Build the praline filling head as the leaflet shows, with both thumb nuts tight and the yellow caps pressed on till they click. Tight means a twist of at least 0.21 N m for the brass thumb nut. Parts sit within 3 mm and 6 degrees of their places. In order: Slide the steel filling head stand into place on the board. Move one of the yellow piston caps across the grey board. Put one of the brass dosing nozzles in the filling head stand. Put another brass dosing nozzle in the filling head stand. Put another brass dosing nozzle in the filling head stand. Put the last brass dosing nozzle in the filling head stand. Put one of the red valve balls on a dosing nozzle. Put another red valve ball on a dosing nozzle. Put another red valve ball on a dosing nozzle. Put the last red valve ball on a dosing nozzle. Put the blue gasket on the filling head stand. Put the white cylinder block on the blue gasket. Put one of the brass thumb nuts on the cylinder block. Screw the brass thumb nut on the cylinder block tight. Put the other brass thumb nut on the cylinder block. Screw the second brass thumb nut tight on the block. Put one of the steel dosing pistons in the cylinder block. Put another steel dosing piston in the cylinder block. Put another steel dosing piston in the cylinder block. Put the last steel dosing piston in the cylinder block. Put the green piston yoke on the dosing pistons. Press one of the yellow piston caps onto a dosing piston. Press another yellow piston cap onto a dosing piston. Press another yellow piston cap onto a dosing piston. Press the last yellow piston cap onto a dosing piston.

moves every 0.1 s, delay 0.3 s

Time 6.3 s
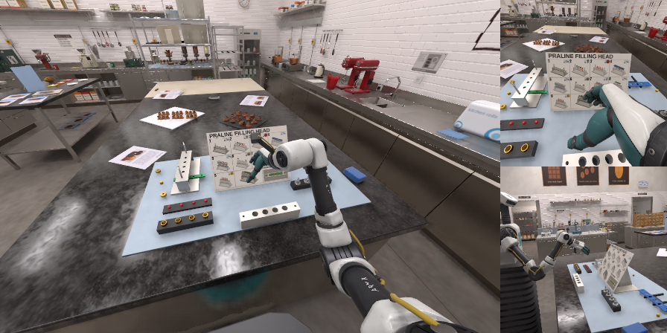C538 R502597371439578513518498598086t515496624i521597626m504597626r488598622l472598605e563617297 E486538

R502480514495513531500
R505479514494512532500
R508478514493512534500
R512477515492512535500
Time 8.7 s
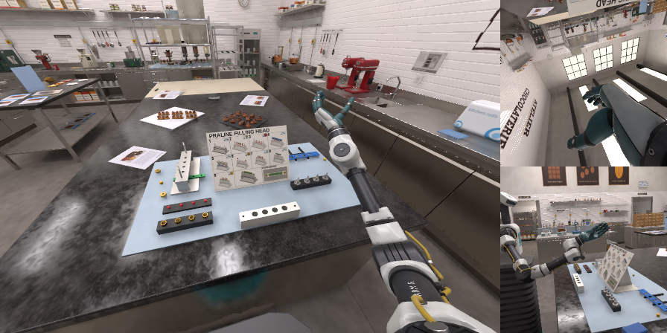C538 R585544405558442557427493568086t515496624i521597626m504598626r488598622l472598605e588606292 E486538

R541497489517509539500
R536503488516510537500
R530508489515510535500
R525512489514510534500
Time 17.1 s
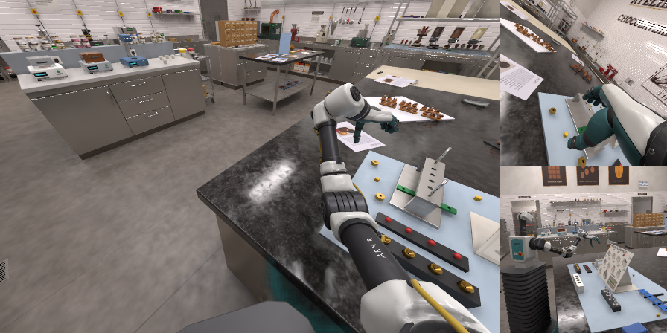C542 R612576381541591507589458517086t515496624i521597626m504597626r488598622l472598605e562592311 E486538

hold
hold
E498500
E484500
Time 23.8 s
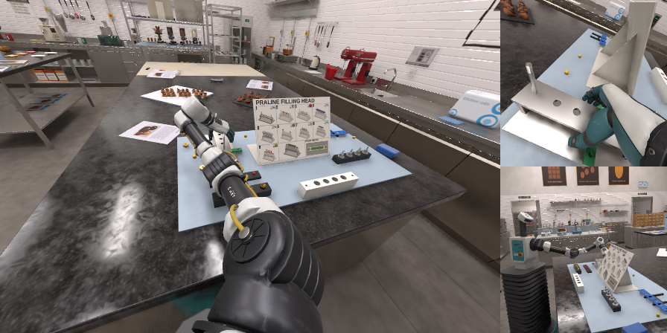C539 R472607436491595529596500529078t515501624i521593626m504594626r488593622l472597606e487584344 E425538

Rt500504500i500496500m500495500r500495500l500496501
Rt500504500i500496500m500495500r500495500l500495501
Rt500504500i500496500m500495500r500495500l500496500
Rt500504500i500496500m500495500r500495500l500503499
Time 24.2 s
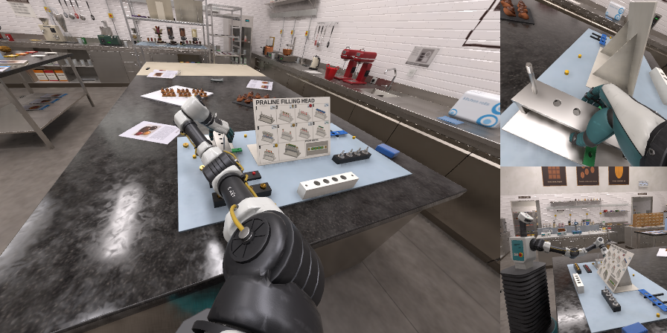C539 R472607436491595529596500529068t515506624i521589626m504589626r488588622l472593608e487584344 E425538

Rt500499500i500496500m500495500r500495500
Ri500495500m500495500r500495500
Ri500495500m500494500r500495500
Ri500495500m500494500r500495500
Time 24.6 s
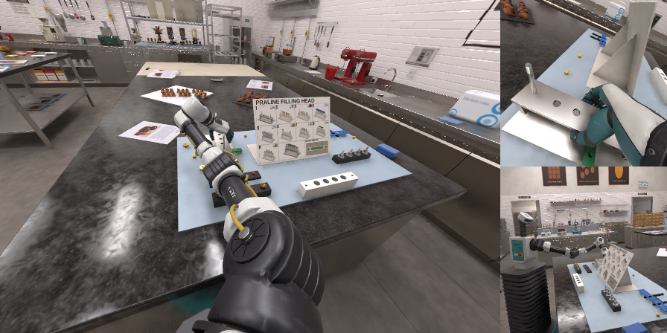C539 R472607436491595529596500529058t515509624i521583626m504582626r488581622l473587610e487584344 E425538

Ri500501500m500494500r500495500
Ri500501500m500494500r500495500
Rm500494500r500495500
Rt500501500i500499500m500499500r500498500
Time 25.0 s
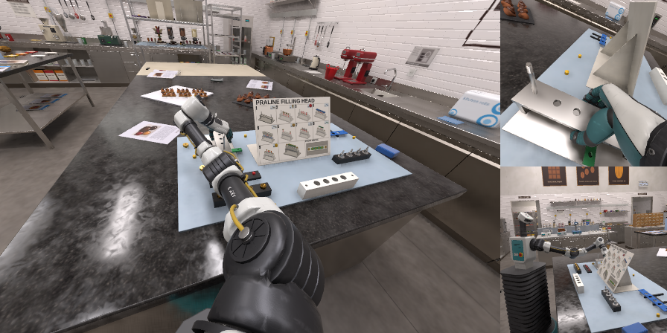C539 R472607436491595529596500529054t515508624i521579626m504574626r488574622l473589609e487584344 E425538

Rt501517499i500491499m500496498r500498499l499501500
Rt502532494i500483497m500493496r500496499l499500500
Rt503541489i500478495m500489496r500494499
Rl500499500
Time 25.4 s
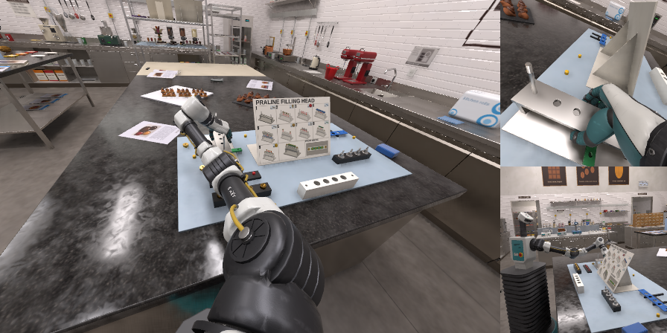C539 R472607436491595529596500529052t515508624i521580626m504570626r488571622l473589609e487584344 E425538

Rt503539488i499475494m500488497r500494499l500499500
Rr500493498l500498500
hold
Rt504539488m501490497r501494499l500498500
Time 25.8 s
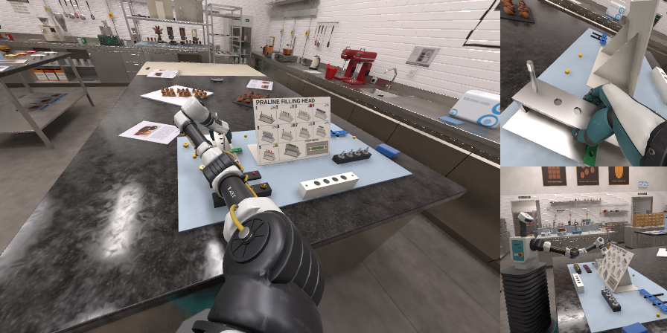C539 R472608436491595529596501529042t515516624i521577625m504567624r487569621l472588609e487584344 E425538

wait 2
R502493497l500498500
R502491497
R502489497
R502487497
R502486497m501491498l500499500
R502485497t504541488i500477495m501490497r500495499
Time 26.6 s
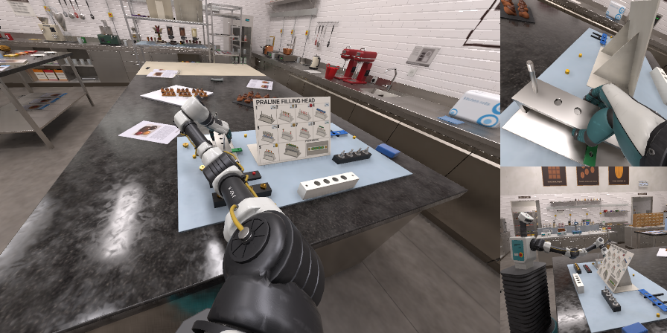C539 R472608435491595528596501529041t515515624i520576625m504566624r488568621l472583609e488584344 E425538

R502484496
hold
hold
R502483496
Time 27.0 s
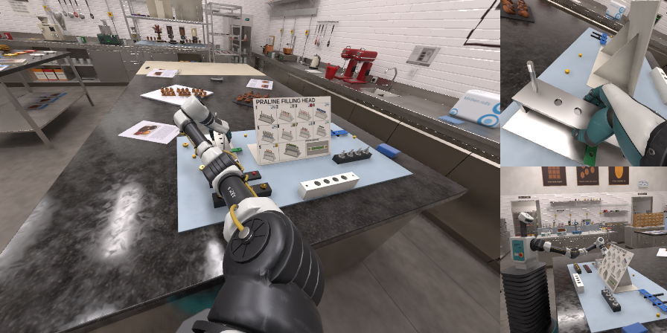C539 R472608435491596528596501529042t514515624i520577625m504567625r487569621l472583609e487584343 E425538

R501482496
R501480496502499499500
R501479495
R501478494502498500500
R500478493502496500500
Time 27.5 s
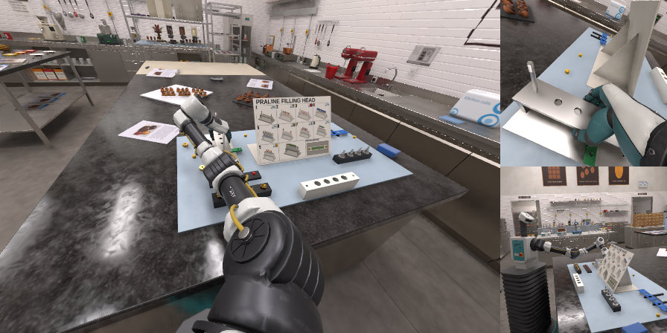C539 R471608434491596528596501529042t514515624i520577625m504567625r487569622l472583609e487584343 E425538

R502496494501500500500
R502496495
hold
hold
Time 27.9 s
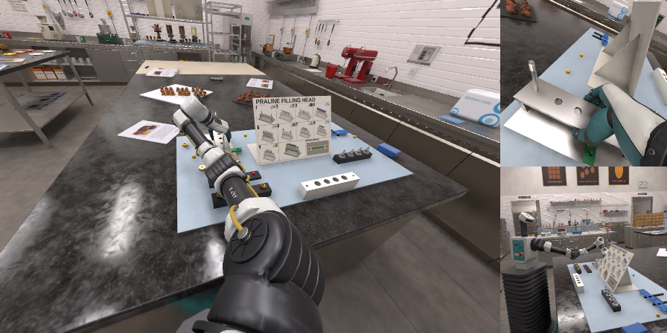C539 R471607433489596528595501532042t515516624i520579626m504568625r487570622l472583609e490586342 E425538

hold
Rt502532491i500480496m500491497r500496499l500499500
Rt501513498i500492499m500496499r500498500
Rt500499500i500501500m500501500r500501500l500501500
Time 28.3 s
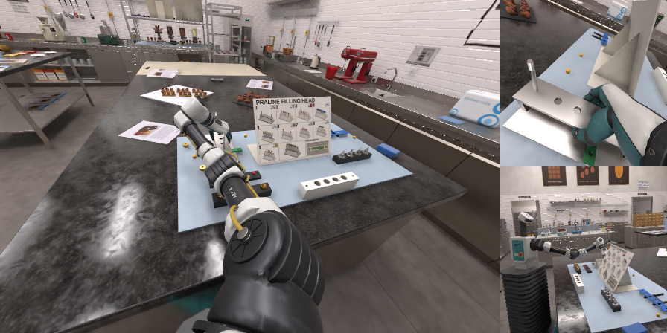C539 R471608435490595528595501530042t516516624i521578625m504567625r487569621l472582609e489585344 E425538

Rt500497500i500503500m500503500r500503500l501501500
Rt500496500i500504500m500504500r500505500l500505500
Rt500488500i500514500m500517500r500519499l500511498
Rt500481499i500521499m501527499r501523500l500516495
Rt500487500i500516499m501526498r501521499l500509496
Rt500495500i500502500m500512499r500509500l500503498
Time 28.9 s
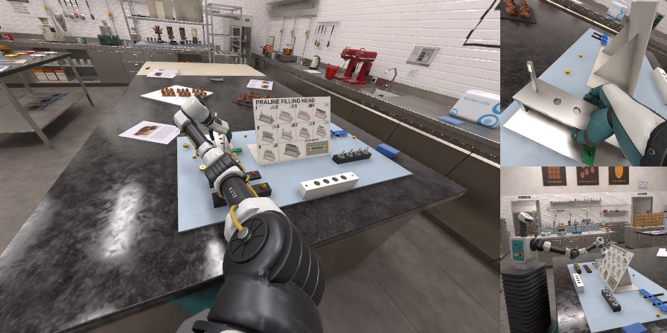C539 R471607435490595529595501530053t516511624i521583626m504574626r487575622l472587609e488585344 E425538

Ri500495500m499500500r500502500l500499500
Rt499502500
Rr500499500
R501498498m500499500
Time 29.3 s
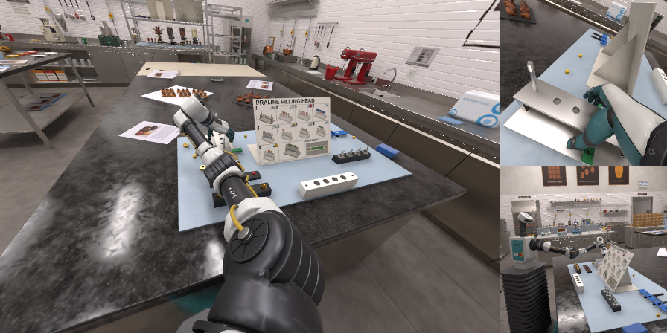C539 R471607435490595528595501530089t516496624i521599625m504600625r488598622l472598605e488585345 E425538

R500498501501500500500
R499498505503500501500
R497498510507500502500
R496497515510501503500
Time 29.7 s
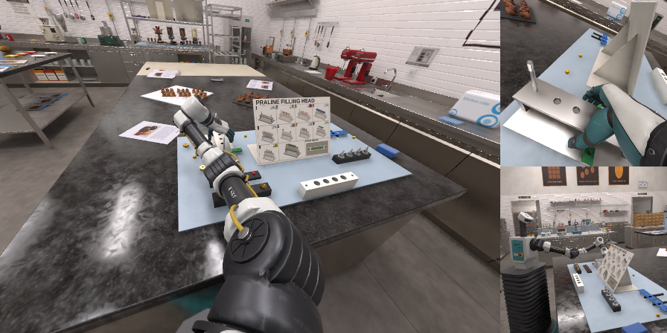C539 R471607436490595529595501530084t515498624i521596625m504597625r488597622l472597606e487584344 E425538

R495498519512501503500
R495497521513501504500
R495498519513500503500
R497497515511500503500
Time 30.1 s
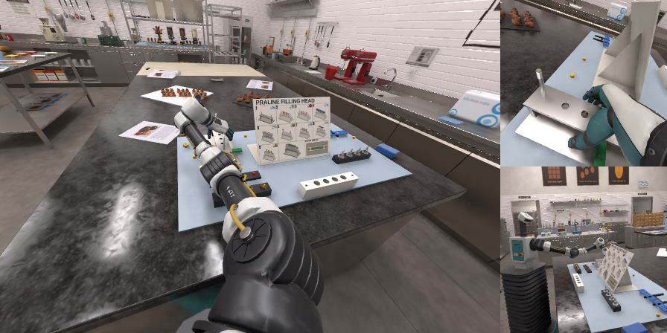C539 R469607443487591540596500529084t515498624i521596625m504597625r488597622l472597606e484583344 E425538

R498498510508500502500
R499497507506500502500
hold
hold
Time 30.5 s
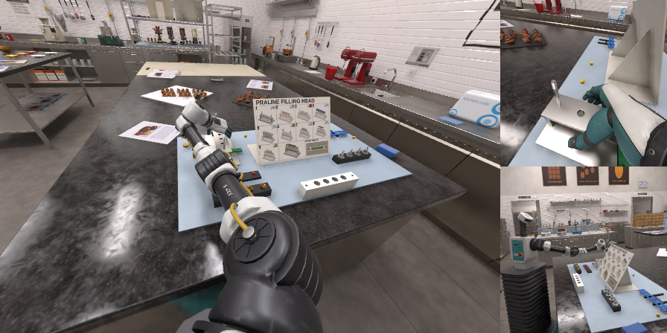C539 R467607450484584552596500529084t515498624i521596625m504597625r488597622l472597606e482581344 E425538

hold
hold
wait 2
R503497497
hold
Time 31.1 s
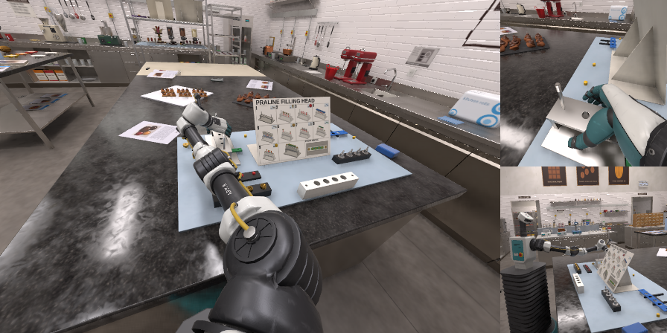C539 R467607452483582554596500529084t515498624i521596625m504597625r488597622l472597606e481580344 E425538

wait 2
R501500498501501500500
R501501499t500505500i500494500m500495500r500495500l500487504
R500501499l500485504
Rt500505500i500494500m500495500r500495500
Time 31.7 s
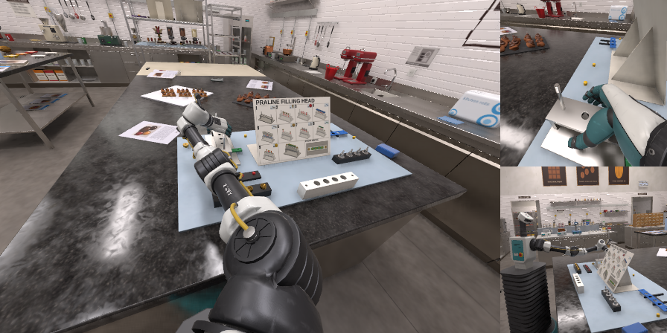C539 R467607452483582554596500529084t515498624i521596625m504597625r488597622l472597606e481580344 E425538

Rt500505500i500494500m500495500r500495500l500500501
Rt500505500i500494500m500495500r500495500l500502500
Rt500505500i500494500m500495500r500495500
Rt500504500i500494500m500495500r500495500l501500500
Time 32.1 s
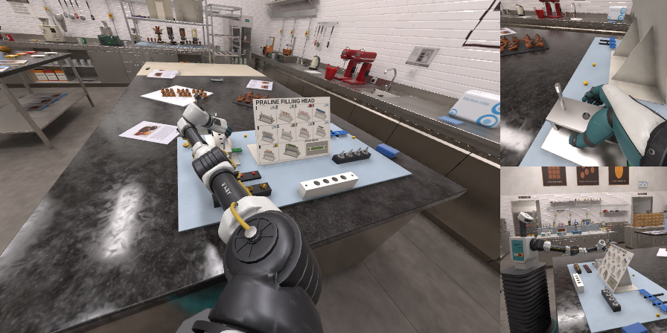C539 R467607452484582555596499529072t515503624i521589625m504591625r488591622l472584609e480579344 E425538

Rt500504500i500495500m500495500r500495500
Rt500504500i500495500m500495500r500495500
Rt500499500i500500501m500495500r500495500
Rt500499500m500495500r500495500
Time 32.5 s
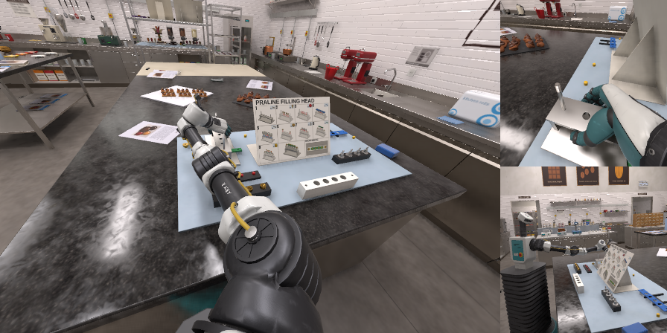C539 R467607452484582555596499529059t515509624i521581625m504585625r488585622l472588609e480579344 E425538

Rm500495500r500495500
Ri500500499m500495500r500495500
Rm500495500r500495500
Rm500495500r500495500
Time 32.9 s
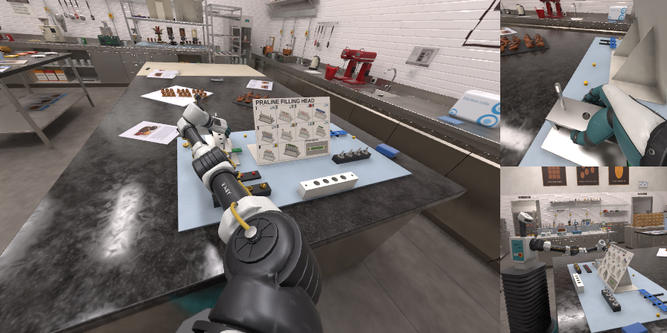C539 R467607452484582555596500529056t515509624i521581626m504578625r488578622l473589609e480579344 E425538

Rm500495500r500495500
Rm500495500r500495500
Rm500495500r500495500
Rm500495500r500495500
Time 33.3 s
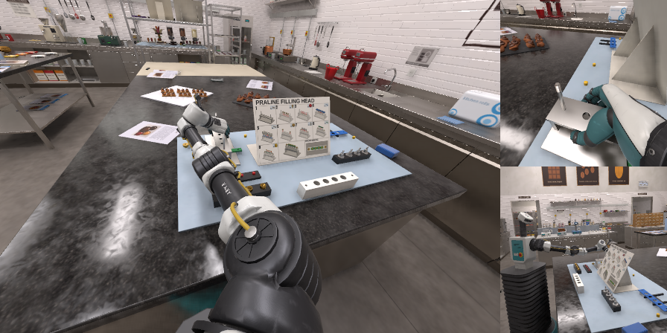C539 R467607452484582555596500529053t515508624i521581625m504573625r488573622l473589609e480579344 E425538

Rm500495500r500495500
Rt500502500m501500500r500501500
Rt501518499i500492500m500497499r500504500l500498501
Rt502533494i500484498m500493497l500497501
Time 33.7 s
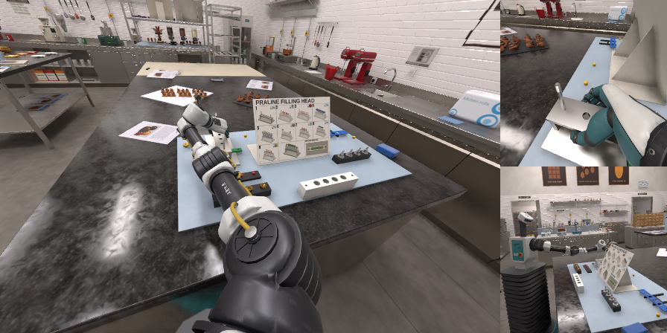C539 R467607452484582555596500529050t515508624i521581625m504567625r488566622l473589609e480579344 E425538

Rt504542488i500479496m500489495l500496501
Rt504540489r500496499l500495501
Rt504541488i500477495m501488496r500494498l499495501
Rl499494501
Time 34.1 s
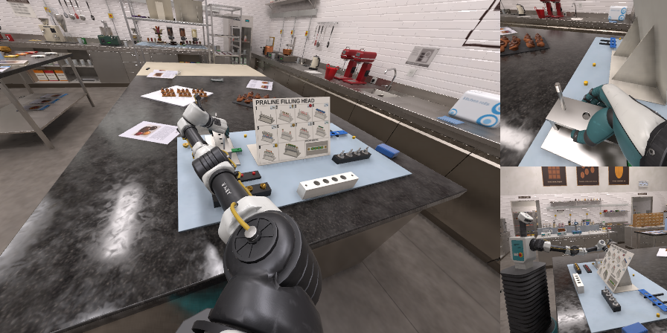C539 R467608452484582554596500529044t515513624i521579625m504565625r488568622l473590609e480579344 E425538

Ri499476495
Rt503541488r500499500
hold
hold
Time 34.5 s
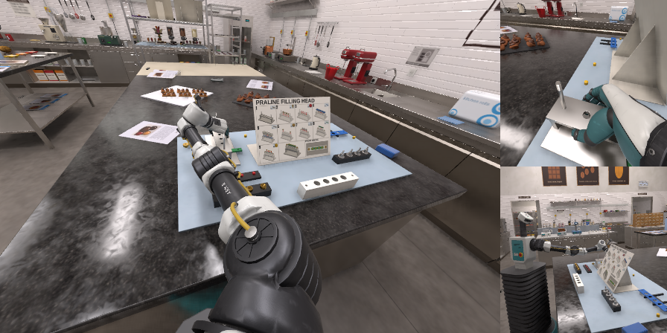C539 R467608452484583554596500530042t515514624i521578625m504564624r488564620l474586609e480579343 E425538

R501495497
R501493497
R501491496
R500490496502500501500
R499490495
R498490494502499500500
R497490493502498500500
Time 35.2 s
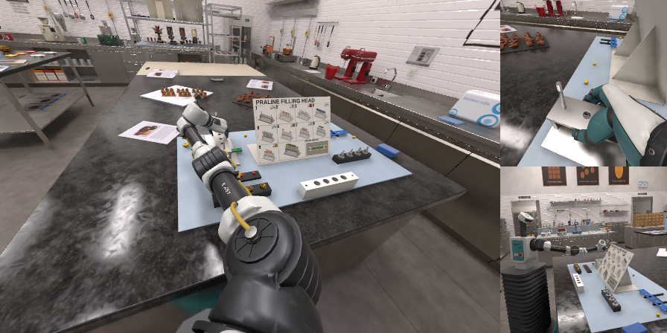C539 R467608452483583553595500530042t514514624i520578625m504564624r488564620l473586609e481580343 E425538

R496490492502497500500
R495490492502497501500
R495490492502497501500
R495490492
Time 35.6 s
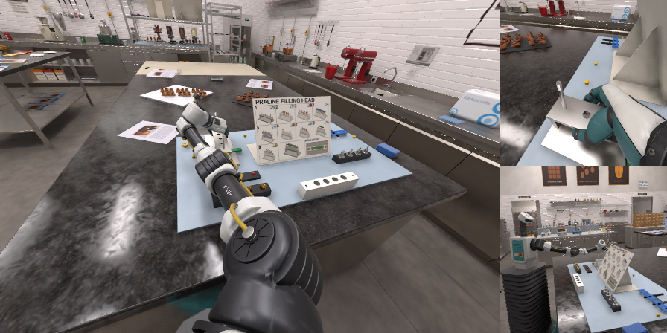C539 R466608451482583553595500532042t515515624i520579625m504565625r488564620l473585609e482581342 E425538

hold
hold
R495489492502499500500
R494488492502498501500
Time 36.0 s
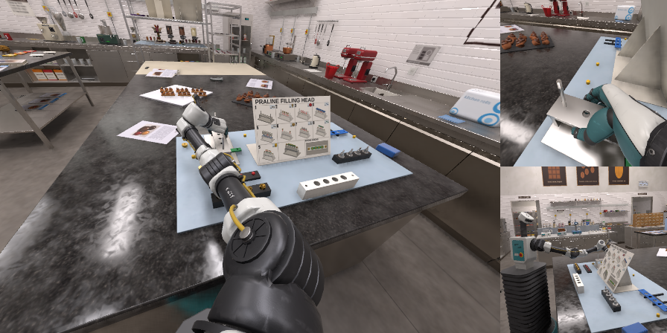C539 R465608450480583553594500535042t516517624i520581625m504566625r488565621l473585609e484584342 E425538

R493487491502497501500
R493486491502497501500
hold
R495486492502498501500
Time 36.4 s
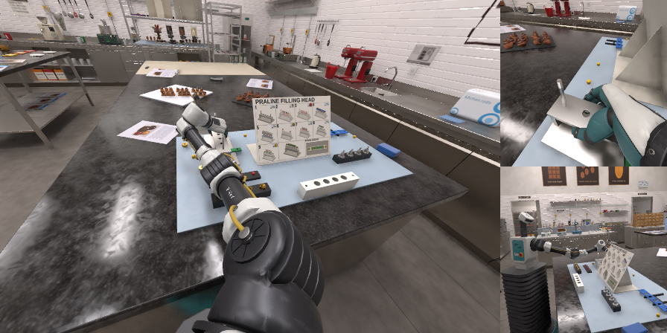C539 R465608449479583552593500536042t516517624i520582625m504567625r488565621l473585609e485585342 E425538

hold
hold
R498486493502500500500
hold
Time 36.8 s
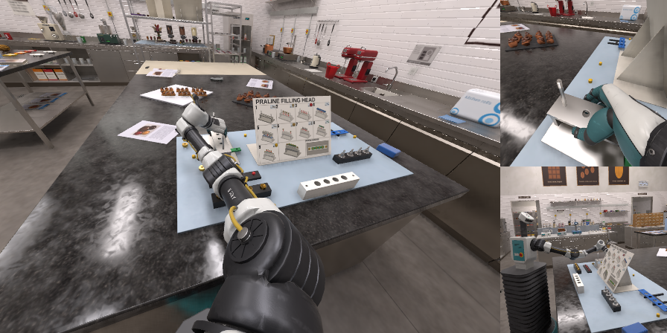C539 R464607448477583552592501539042t515517624i520582625m504567625r488565621l473585609e487586342 E425538

hold
R498486492502499501500
R496486491502498500500
R494486489502497500500
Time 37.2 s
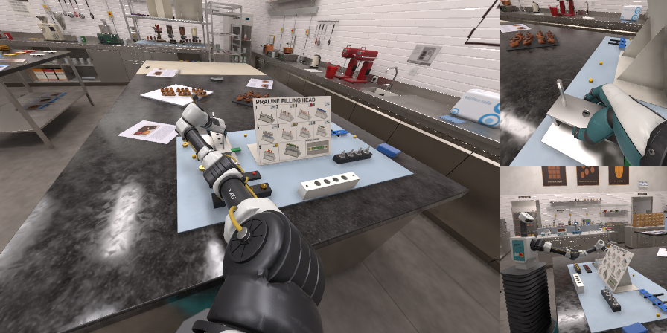C539 R463607448478583551592500540042t515517624i520582625m504567625r488565621l473585609e487587342 E425538

R493486488502497500500
R493486487502497501500
R493486487502497501500
R493486487502496500500
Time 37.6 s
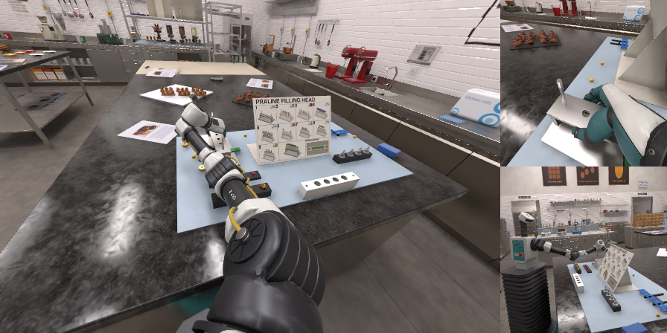C539 R462607447476583551590500543042t516517624i520582626m504567625r488565621l473585609e489588341 E425538

R494486487502496500500
R494486487502496500500
R494486487502497500500
R494486487502497501500
